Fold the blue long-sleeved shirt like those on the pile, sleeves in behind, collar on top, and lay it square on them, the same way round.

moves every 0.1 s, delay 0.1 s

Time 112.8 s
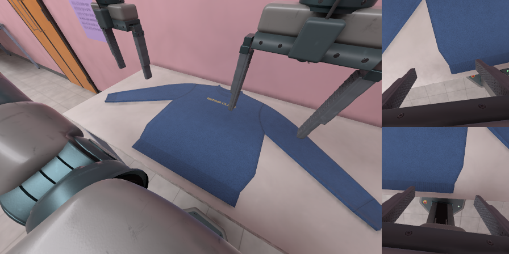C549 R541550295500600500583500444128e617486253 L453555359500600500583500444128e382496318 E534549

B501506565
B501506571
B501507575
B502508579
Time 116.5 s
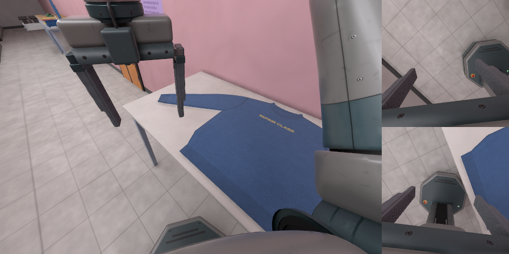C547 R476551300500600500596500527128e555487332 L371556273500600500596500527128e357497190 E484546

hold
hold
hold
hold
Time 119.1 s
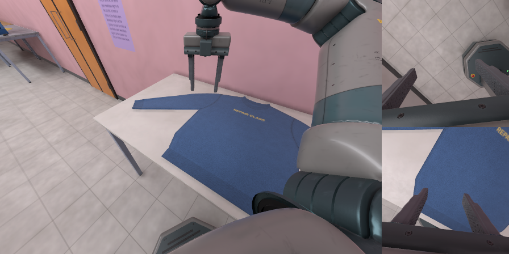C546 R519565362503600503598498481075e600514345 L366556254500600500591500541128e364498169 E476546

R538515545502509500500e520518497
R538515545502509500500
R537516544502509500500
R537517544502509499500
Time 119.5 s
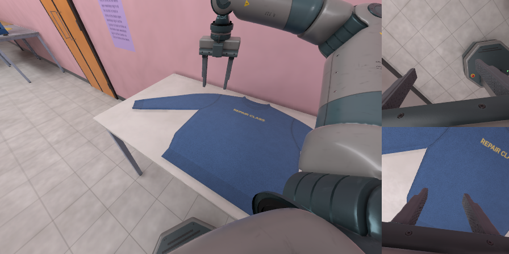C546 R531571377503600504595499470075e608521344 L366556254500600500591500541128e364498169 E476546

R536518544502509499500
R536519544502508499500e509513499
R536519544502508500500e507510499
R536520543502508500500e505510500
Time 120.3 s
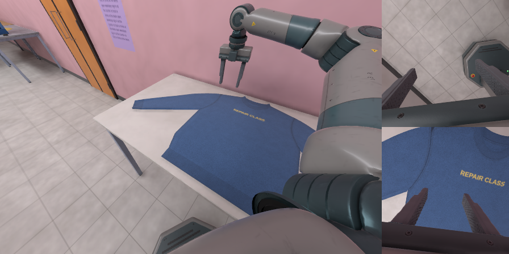C546 R556585408504600506588499452075e612530344 L366556253500600500591500541128e364498169 E476546

R534523543503506499500
R533522542503506499500
R528519535502505499500
R520514526
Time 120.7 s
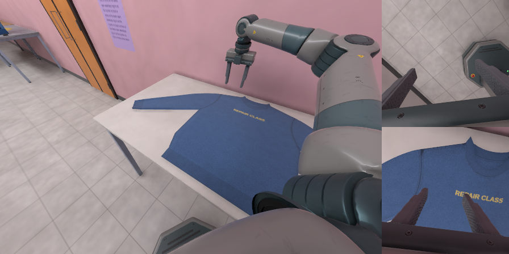C546 R568593422506600507584499446075e609534347 L366555253500600500591500541128e364498169 E476546

R511507515502502500500
hold
hold
hold
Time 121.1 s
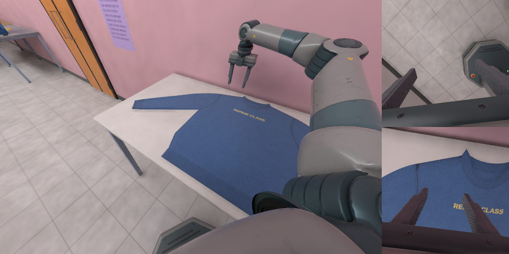C546 R572596428506600508583500443075e608535347 L366555253500600500591500541128e364498168 E476546

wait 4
R500498498
hold
hold
R500498499
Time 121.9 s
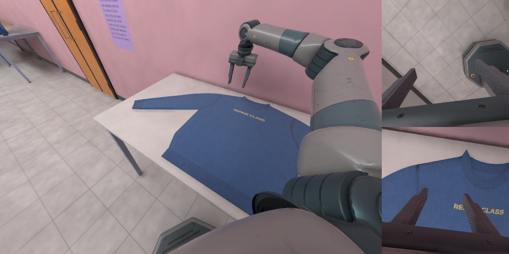C546 R572596428506599509582500443075e609535347 L366555253500600500591500541128e364498169 E476546

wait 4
L500499498
L499499497500499501500
L499499496500498501500
L498499495501497502500
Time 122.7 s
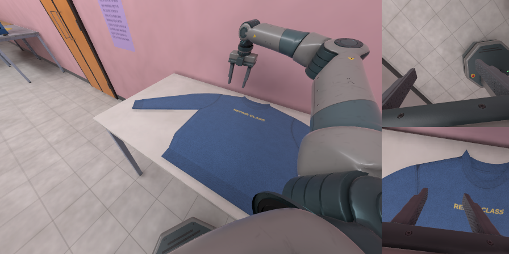C546 R571595428506599509582500443075e608535347 L365555253499600500591501542128e364498168 E476546

L498499494501497502500
L498499493501497502500
L498499493501498502500e503500494
L498499493502499502500e503501492
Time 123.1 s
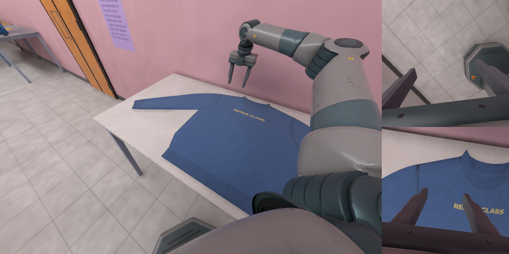C546 R571595428506599509582500443075e608535347 L365555251497600501589502545128e365498166 E476546

R500499499 L497498494503500502500e503502491
L498497494503501501500e502504490
L498497494504502500500e501506490
L498497494504503500500e501508489
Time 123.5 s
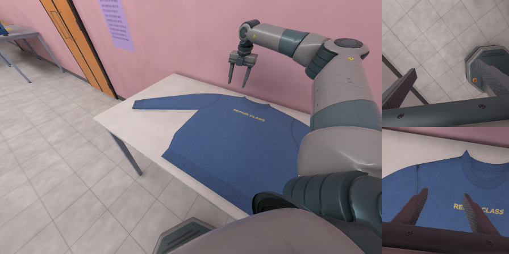C546 R571596428506599509582500443075e608535348 L364555249496600505590502544128e365500162 E476546

L498497494505503500500e501509488
L498496495505504501500e501510488
L499496495505504501500e500511488
L499496495506505501500e500512488
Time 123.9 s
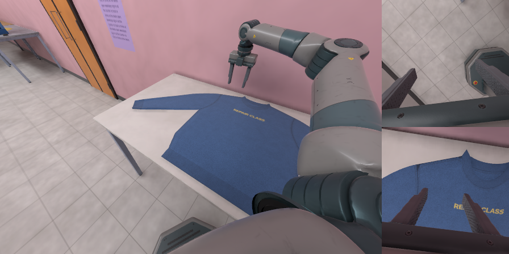C546 R571595428506599508582500443075e608535348 L363554248496599511592500540128e366504157 E476546

L499497495506506501500e500513487
L499497495506506501500e500514487
L499497496506506501500e499516488
L500497497507507501500e499517488
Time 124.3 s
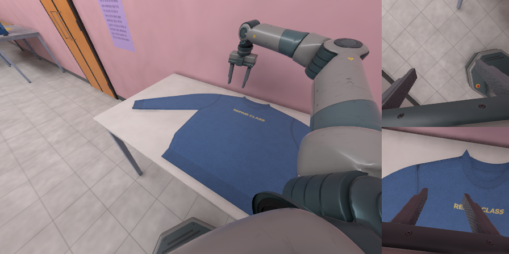C546 R571596428506599508582500443075e608535348 L363553247496598518594498534128e366510152 E476546

L500497497507507501500
L500497497508508501500e499519488
L500497498508508502500
L501496499508509502500
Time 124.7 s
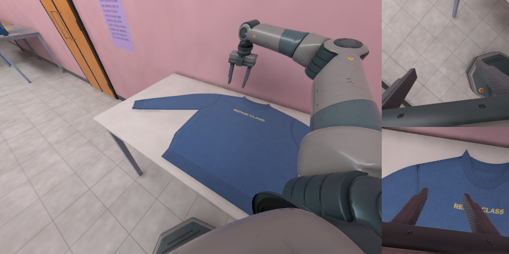C546 R571596428506599508582500443075e608535348 L362552246497596528597496525128e366517147 E476546

L502496500508509503500
L502496501508509503500
L503496502508509503500
L503496503508510504500e495523496
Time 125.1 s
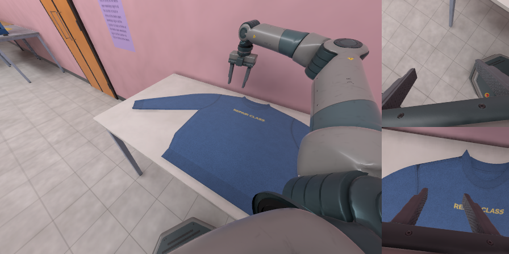C546 R571596428506599508582500443075e608535348 L363551247497593537599498514128e365524144 E476546

L504495504509511504500e494524499
L504494505509511505500e493525500
R500499499 L505493506509512505500e492525501
L506493507509512506500e492523503
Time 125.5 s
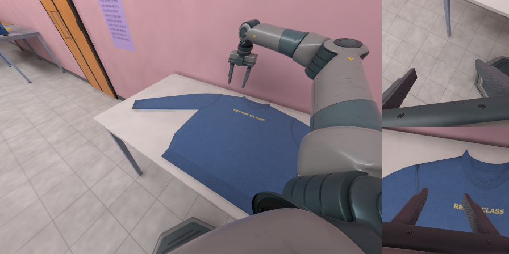C546 R571595428506599508582500443075e608535348 L364549249498588547600502501128e363532143 E476546

L506492507509512506500e492523503
L507491508509512507500e491522506
L508490509509513507500e491520508
L509489510509513508500e490519511
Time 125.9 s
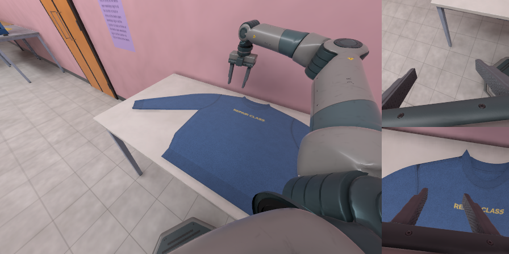C546 R571596428506599509582500443075e608535348 L366547252499582557598511486128e361540144 E476546

L509488511509513508500e489519512
L510487511509513509500e489518512
L511486511509513510500e490515512
L512485510509514511500e490514513
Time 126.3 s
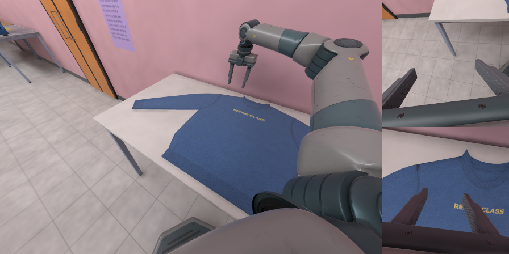C546 R571596428506599509582500443075e608535348 L369543256500576565593523473128e357546148 E476546

L512483511509514511500e489513515
L513482511509513512500e489510516
L514481511509513512500e489508516
L515481510509513513500e490506516
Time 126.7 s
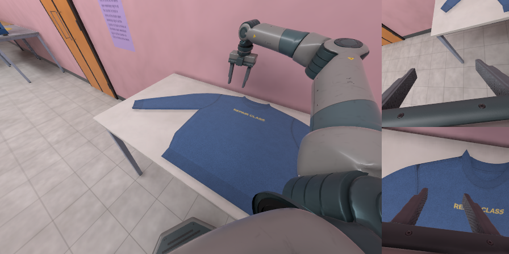C546 R571595428506599509582500443075e608535348 L373537259501569572585537463128e355549152 E476546

L515480509509513513500e491503516
L516479509509512514500e490502516
L516478508508512515500e491499516
L517478507508512515500e492496516
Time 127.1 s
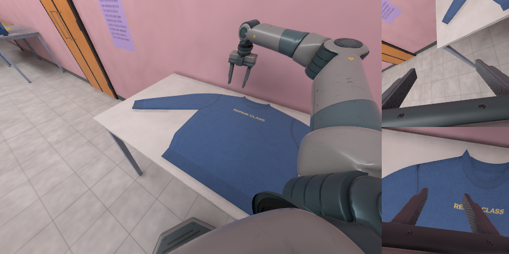C546 R571596428506599509582500443075e608535348 L379530263502561579570556455128e351551158 E476546

L517478506508511516500e493494515
L518477505508511516500e493493514
L518477505508511516500e494491514
L518477504507510516500
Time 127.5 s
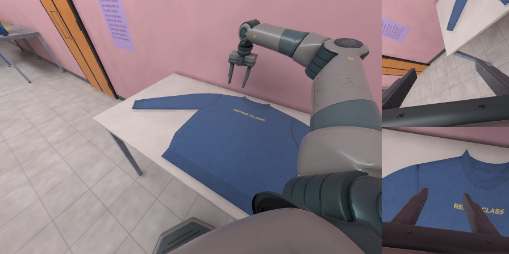C546 R571595428506599509582500443075e608535348 L384522266502554584551572453128e349548163 E476546

L518478503507509517500
L519480506505508515500e495484517
L518490519498504506500e493473526
L515505533490499495500
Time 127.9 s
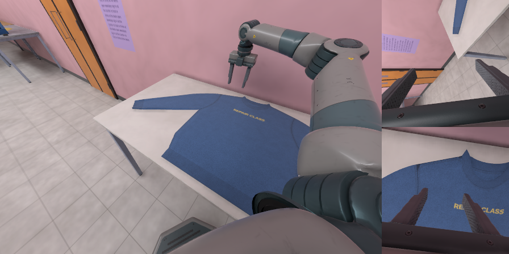C546 R571596428506599509582500443075e608535348 L390517267501549587534582454128e347546167 E476546

L512519543483493487500
L512527547480490483500
L513531545480488483500
L514534542481488484500e496476561
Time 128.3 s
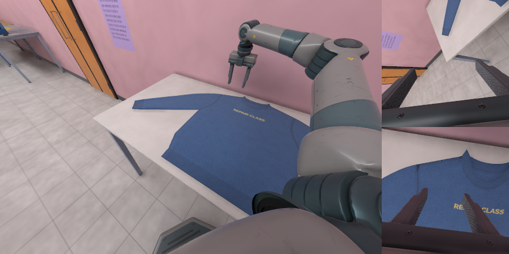C546 R571596428506599509582500443075e608535347 L395524284504567575551563441128e344530186 E476546

L515535539481487486500e497481563
L516538537482487488500e499487563
L517538535482487489500e502489562
L519539533483487490500e504493561
